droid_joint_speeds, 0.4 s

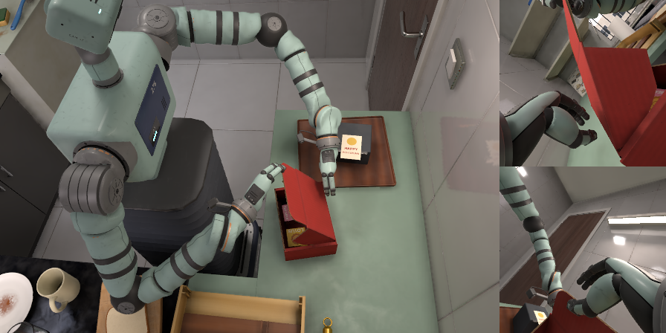R joints 0 30 -13 132 84 -40 -14, 374 -80 1069, 37 73 -58, 46 39 79, 28, tips 13 19 104, 18 59 105, 3 60 105. L joints 77 34 -102 72 9 27 50, 513 -28 916, 14 -43 -89, -9 89 -45, 19, tips 13 -23 105, 18 -55 105, 3 -55 105. Torso joints 327. Base. Camera 472 -558 1873, -17 52 -84, 98 13 -12

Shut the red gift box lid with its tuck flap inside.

[0.01, -0.07, -0.02, 0.00, -0.11, 0.01, 0.12, 0.65, 0.000, 0.000, 0.000, 0.000, 0.000, 0.000, 0.000, 0.000, 0.000, -0.03, -0.06, -0.01, -0.11, -0.02, 0.11, -0.01, 0.77, 0.000, 0.000, 0.000, 0.000, 0.000, 0.000, 0.000, 0.000, 0.000, 0.000, 0.000, 0.000, 0.000]
